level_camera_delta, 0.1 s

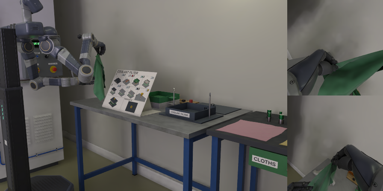R -349 23 2058, -5 81 58, 45 -50 74, 0, tips 14 51 123, 22 55 127, 3 52 128, -13 47 122, -28 49 109. L -391 218 2098, 99 0 11, 11 1 -99, 0, tips 15 -50 123, 23 -57 127, 4 -47 125, -12 -47 122, -27 -49 109. Base. Camera 1270, 0 17 99, 100 1 0

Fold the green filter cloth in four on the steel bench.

R499499500t508540473i497472486m503483490r500500500l500500500 L495498503500513501500t507459473i495533484m502513492r500501500l500499500 B500500500
